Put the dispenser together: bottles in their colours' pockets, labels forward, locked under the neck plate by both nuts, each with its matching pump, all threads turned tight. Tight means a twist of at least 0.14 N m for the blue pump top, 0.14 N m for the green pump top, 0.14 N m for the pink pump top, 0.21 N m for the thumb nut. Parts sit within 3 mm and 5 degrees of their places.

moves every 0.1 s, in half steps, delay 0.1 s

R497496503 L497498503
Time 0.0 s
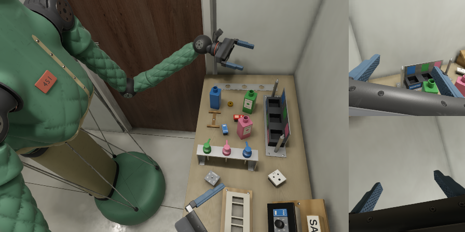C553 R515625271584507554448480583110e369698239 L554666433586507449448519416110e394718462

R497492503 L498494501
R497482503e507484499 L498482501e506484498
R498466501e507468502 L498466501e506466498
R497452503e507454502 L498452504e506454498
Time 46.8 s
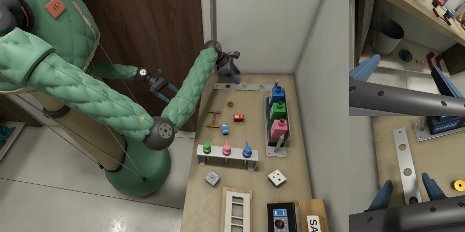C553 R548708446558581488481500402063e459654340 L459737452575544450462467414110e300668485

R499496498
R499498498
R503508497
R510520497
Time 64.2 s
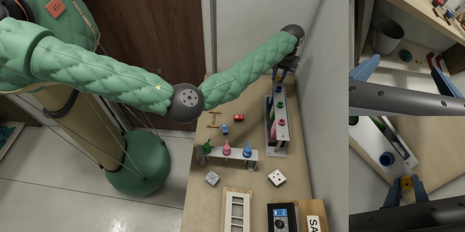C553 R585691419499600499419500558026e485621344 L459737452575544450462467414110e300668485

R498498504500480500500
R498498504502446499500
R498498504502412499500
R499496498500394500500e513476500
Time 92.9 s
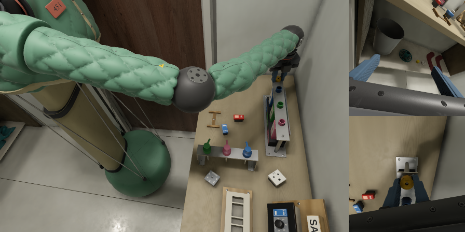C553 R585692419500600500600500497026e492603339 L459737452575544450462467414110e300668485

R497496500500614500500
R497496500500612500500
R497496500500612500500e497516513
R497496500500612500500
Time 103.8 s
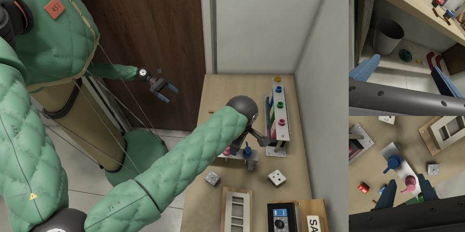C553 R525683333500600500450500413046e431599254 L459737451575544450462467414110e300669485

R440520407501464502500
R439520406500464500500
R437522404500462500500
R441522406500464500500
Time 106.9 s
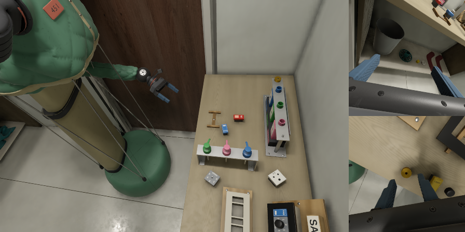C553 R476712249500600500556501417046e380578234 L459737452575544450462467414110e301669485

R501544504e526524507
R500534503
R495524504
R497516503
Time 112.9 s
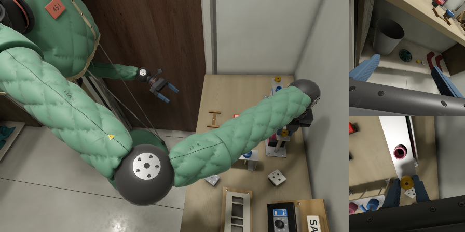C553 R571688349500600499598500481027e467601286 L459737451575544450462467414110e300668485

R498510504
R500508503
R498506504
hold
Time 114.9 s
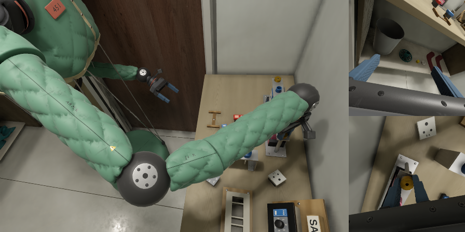C553 R571691348499600500406499466026e463614288 L459737451575544450462467414110e300669485

R495498507499616498500e500522516
R498498507499618498500e498526517
R498498507499612498500
R498498507500570500500
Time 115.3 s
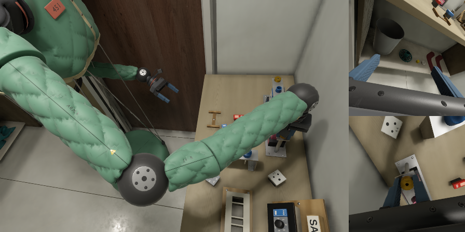C553 R571691348499600499412500547026e461618290 L459737451575544450462467414110e300668485

R498498507502528499500
hold
hold
R499498506500492500513
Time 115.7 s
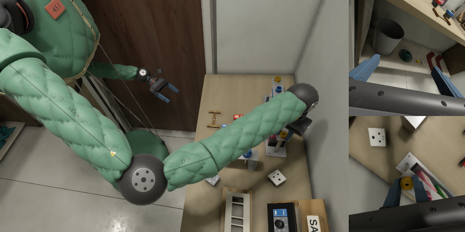C553 R571691348499600499430500572026e460621291 L459737451575544450462467414110e300669485

R499498506500478500500
R499498506500446500500e510486502
R498498504502414499500
R498496501503396500500
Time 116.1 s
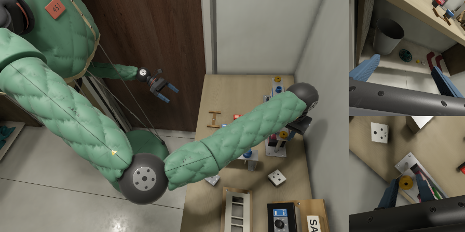C553 R571691349499600499419500558039e461620291 L459737452575544450462467414110e300669485

R496496501501392502500e513476497
R497494500500390500500
R498496501500390500500
R498496501501392502500e513482503
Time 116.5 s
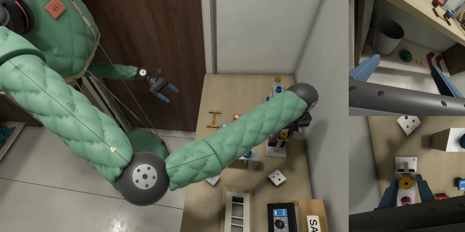C553 R571691349499600499401499486039e462615289 L459737451575544450462467414110e300668485

R500494503501394502500
R497496503500390500500e513478500
R497496503500390500500
R498496501501394502500
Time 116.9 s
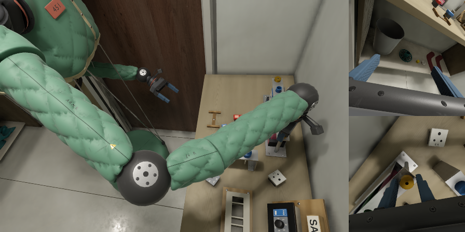C553 R571691349499600499439499420039e464611288 L459737452575544450462467414110e300668485

R497496503501392502500e512484506
R500496503500392500500
R498496501500390500500
R497496503501392502500e512486506
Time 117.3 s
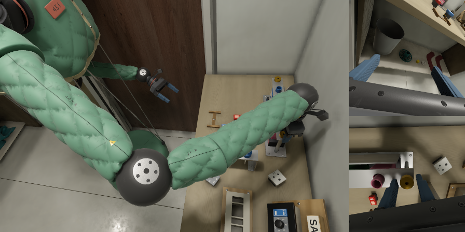C553 R571691348499600499511499401039e465607287 L459737451575544450462467414110e300668485

R497494503501392502500
R500496503500392500500
R497498503500394500500e512488506
R498496501500392500500
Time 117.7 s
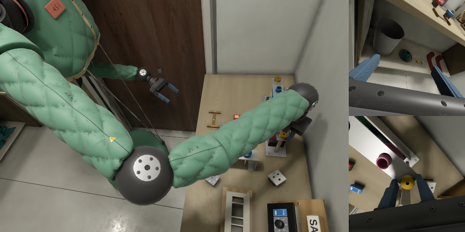C553 R571691349499600499578500437039e466604286 L459737452575544450462467414110e300668485

R498494501500392500500
R497498503501392502500e511488507
R500498503500394500500
R500498503502392499500
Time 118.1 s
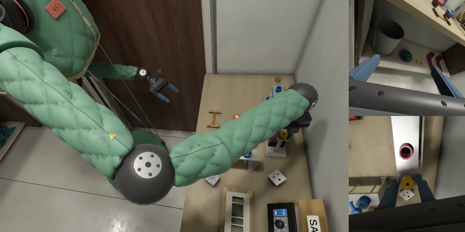C553 R571691349499600499600501509039e468600286 L459737451575544450462467414110e300669485

R498500504502400499500e508494506
R498500501500434500500
R500496503
R498496501500496500500
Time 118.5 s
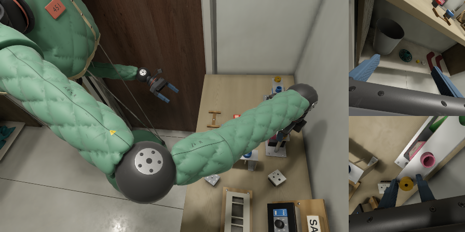C553 R571692349500600500573500568039e469598286 L459737451575544450462467414110e300668485

hold
hold
R497498503500508500482
R497496503500522500500
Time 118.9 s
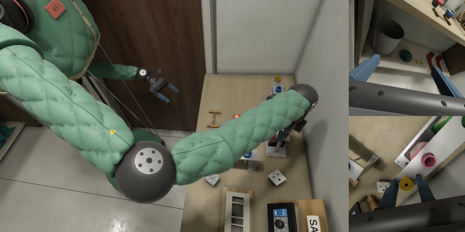C553 R571692349500600500572500570039e469598286 L459737452575544450462467414110e300668485

R497496503500556500500
R500496503499586498500
R500496503499604498500e503514510
R500496503500608500492
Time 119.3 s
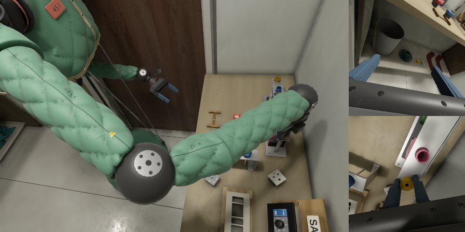C553 R571692349500600500592500540026e468600286 L459737451575544450462467414110e300668485

R498496504500610500500
R498496504500606500500e499516508
R498496504500608500500
R498496504500608500500
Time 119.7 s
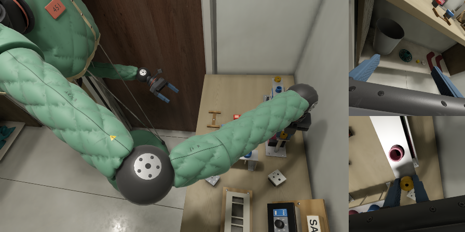C553 R571692349500600500593500464026e467602286 L459737451575544450462467414110e300668485

R498496504499610498500e498520510
R498496504499606498500
R498496504500610500500e498518510
R498496504500608500500
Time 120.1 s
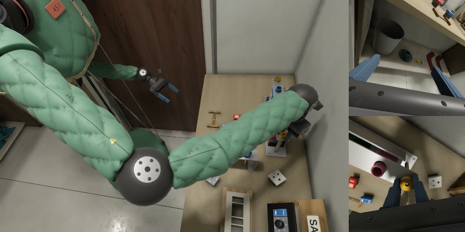C553 R571692349500600500542500409026e466606287 L459737451575544450462467414110e300668485

R498496504500608500500
R497496505500608497500e498520510
R497496505499608498500
R497496505500606500500
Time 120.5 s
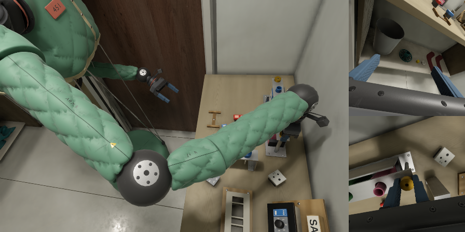C553 R571692348500600500466500406026e464609287 L459737451575544450462467414110e300668485

R497496505502608499500e499522511
R497496505502608499500
R498496507502610499500
R498496507502608499500e500524516
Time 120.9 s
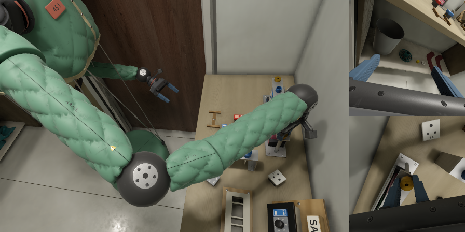C553 R571692348500600499410500456026e463613288 L459737451575544450462467414110e300668485

R498496507502608499500
R498496507502606499500
R499496506502608499500e497526515
R499496506500600500500
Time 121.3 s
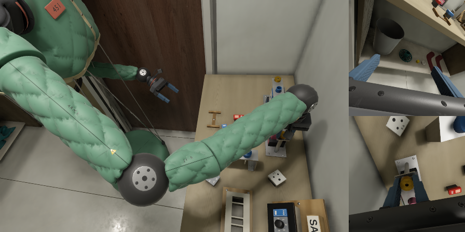C553 R571692348500600500408500540026e461619290 L459737451575544450462467414110e300668485

R499496506499566498500
hold
hold
R499496506502500499500
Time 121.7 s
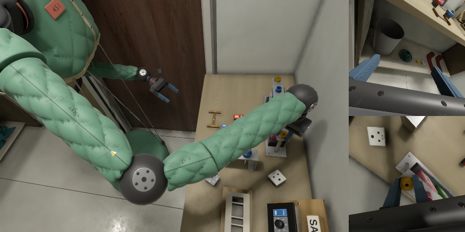C553 R571692348500600499431500572026e460621291 L459737451575544450462467414110e300668485

hold
hold
R499496506500490500513
R499496506500476500500
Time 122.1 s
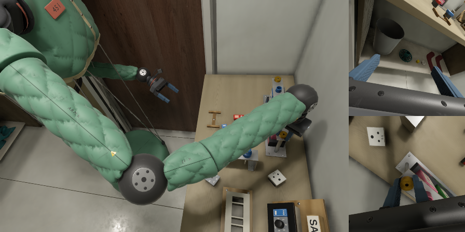C553 R571692348500600500431500572026e460621291 L459737451575544450462467414110e300669485

R499496506502444499500
R498496501502414499500e512478496
R498496501500396500500
R498494501500392500500
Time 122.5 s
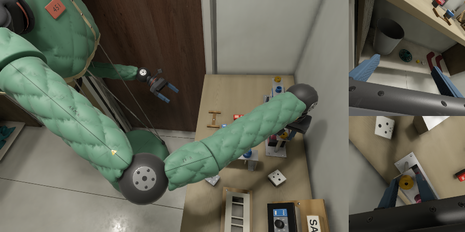C553 R571692349500600500410500543039e461619290 L459737452575544450462467414110e300669485

R497496503500392500500e513478500
R496496501500392500500
R498494501500392500500
R498496501500394500500e515482503
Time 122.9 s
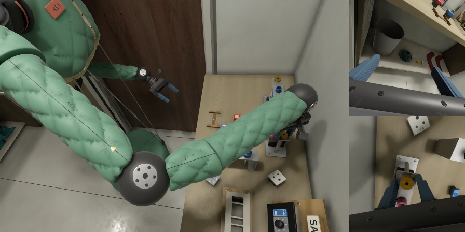C553 R571692349500600500406500467039e463614288 L459737451575544450462467414110e300668485

R497498503500392500500
R498496501500392500500
R497496503500392500500e514482504
R498496504500392500500
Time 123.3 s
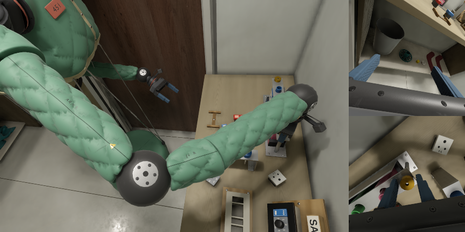C553 R571692349500600500455500411039e464610287 L459737452575544450462467414110e300668485

R500494503500390500500
R497496503498390501500
R498496501500392500500e514484504
R498496501500392500500
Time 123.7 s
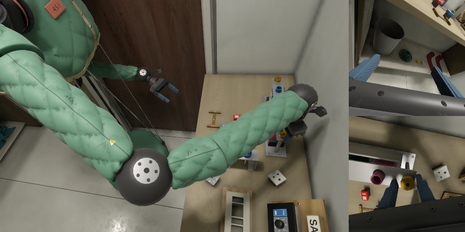C553 R571692349500600500531500405039e465607287 L459737452575544450462467414110e300668485

R498494501500392500500
R497496503500390500500e511486507
R498496501500392500500
R500496503500390500500
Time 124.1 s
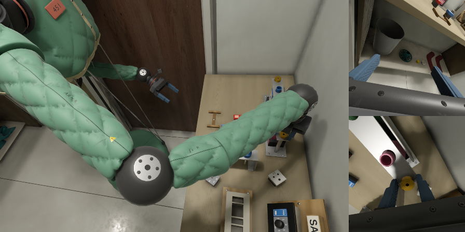C553 R571692349500600500588500453039e467603286 L459737451575544450462467414110e300668485

R498498504500394500500e511490507
R497496503500390500500
R498494501499392498500
R497496503500400500500e512490508
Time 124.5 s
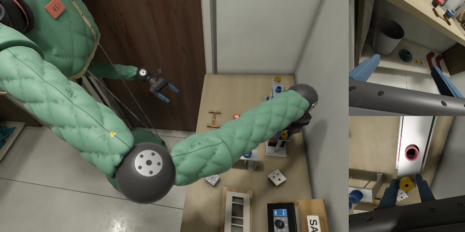C553 R571692349500600500596500528039e468600286 L459737452575544450462467414110e300668485

R497496503500436500500
R498496501
hold
R498496501500500500500
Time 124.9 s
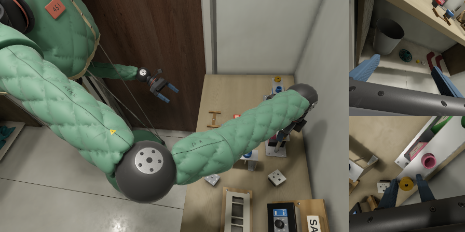C553 R571692349500600500572500570039e469598286 L459737452575544450462467414110e300668485

hold
hold
R498496501499508498482
R498496501499522498500
R497496503500554500500
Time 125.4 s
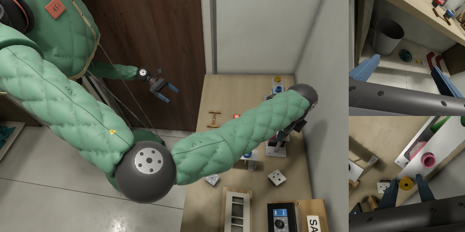C553 R571692349500600500574500567039e469598286 L459737452575544450462467414110e300668485

R497496503500586500500
R498496504500604500500e503514510
R498496504500608500500
R498496504500608500500
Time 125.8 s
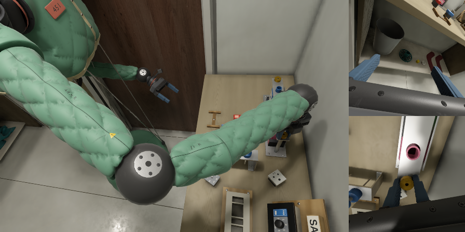C553 R571692349500600500599500513026e468600286 L459737451575544450462467414110e300668485

R498496504500610500492e500518510
R498496504500610500500
R497496503500608500500
R497496503500606500500e498518510
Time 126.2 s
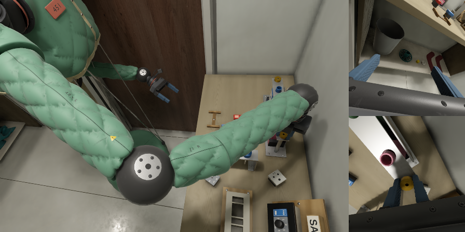C553 R571692349500600500580500439026e467603286 L459737452575544450462467414110e300668485

R497496503500610500500
R498496504500608500500
R497496505499610498500e500518510
R497496505499608498500
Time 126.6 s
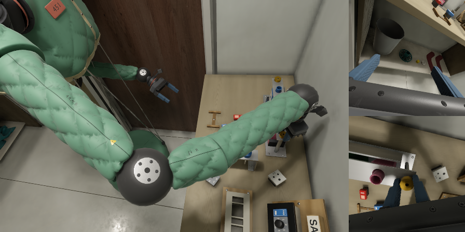C553 R571692348500600500514500401026e465607287 L459737451575544450462467414110e300668485

R497496505500606500500
R497496505500608500500
R497496505502608499500e499520511
R497496505502608499500
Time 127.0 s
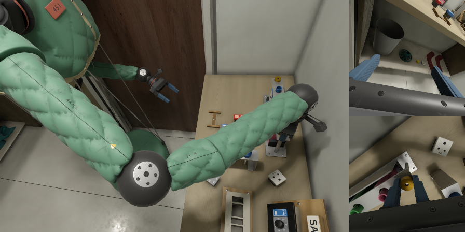C553 R571692348500600499441499419026e464610287 L459737451575544450462467414110e300668485

R497496505500608500500
R498496507500610500500e496524514
R498496507502606499500
R498496507502608499500
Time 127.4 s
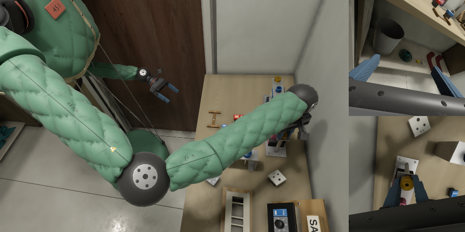C553 R571692348500600499401500483026e463614288 L459737451575544450462467414110e300668485

R498496507502610499500e497524515
R498496507500608497500
R499496506500600497500
R499496506500566500500
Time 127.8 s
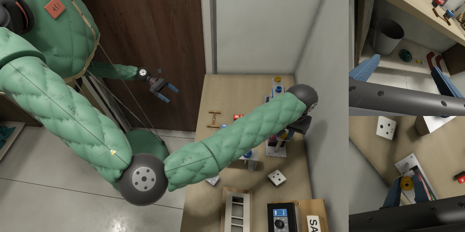C553 R571692348500600499418500557026e461619290 L459737451575544450462467414110e300668485

hold
hold
hold
R499496506502492499513
R499496506502478499500e508492501
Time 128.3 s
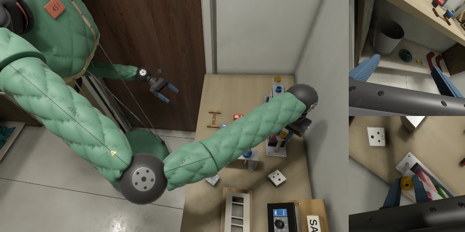C553 R571692348499600499431500572026e460621291 L459737451575544450462467414110e300668485

R499496506500444500500
R499496506500410500500
R500496503500394500500e512478498
R498496501500390500500
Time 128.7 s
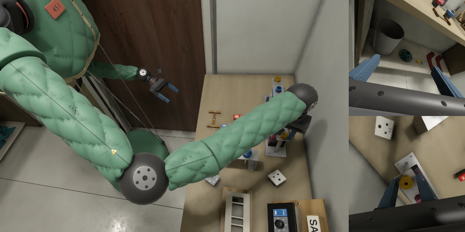C553 R571692349500600499410500543039e461619290 L459737452575544450462467414110e300669485

R498494501500392500500e510476497
R496496501500392500500
R497494500500394500500
R498496501500390500500e514480501
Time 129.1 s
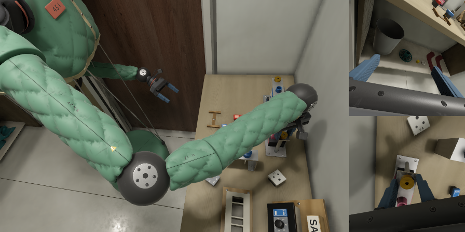C553 R571692349500600499405500468039e463614288 L459737452575544450462467414110e300668485

R498498504501392502500
R500494503500390500500
R497496503500394500500e513482503
R498496501500392500500
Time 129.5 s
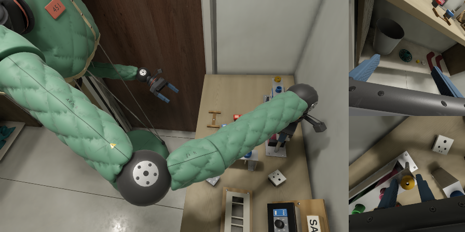C553 R571692349500600500456500410039e464610287 L459737452575544450462467414110e300668485

R498494501500394500500
R497498503498392501500e511488507
R497496503500394500500
R500496503500394500500e512482506
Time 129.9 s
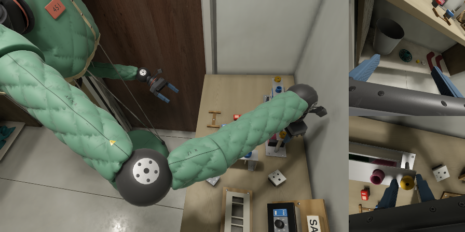C553 R571692349500600500531500405039e465606287 L459737451575544450462467414110e300668485

R498496501500390500500
R498496501500392500500
R497496503500394500500e509488505
R497496503500392500500
